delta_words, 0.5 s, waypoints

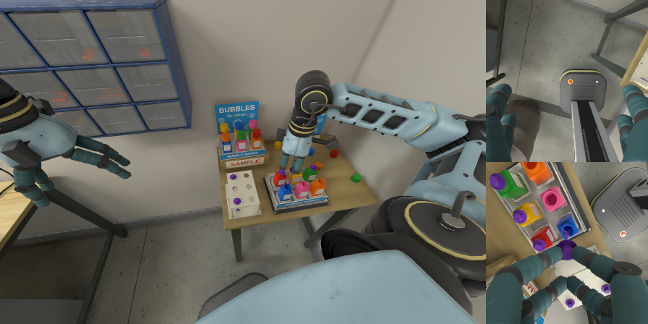R 136 372 305, 0 100 0, -30 0 -96, 7, tips 19 -11 131, 19 12 131, -19 6 130, -19 -6 130. L -306 261 181, 0 100 0, 89 0 46, 112, tips 19 66 131, 19 -66 131, -19 -66 131, -19 66 131. Base. Camera 577, 0 76 65, 100 0 0

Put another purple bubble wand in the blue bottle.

R down 41 near 2 tipnear 1 tipleft 1 close 7t500508497i500486494m500489494r500511495 L right 0 tipaway 0 B500500500
